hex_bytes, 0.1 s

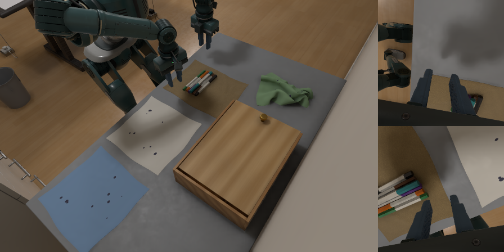R -93 654 694, 5 100 1, -80 5 -60, 30. L 27 662 919, 0 100 0, 74 0 -67, 28. Base. Camera 739, -5 80 59, 100 6 0

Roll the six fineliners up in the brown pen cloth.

7E58128037D97E58F5B977D88008128018037F4BE1800800800
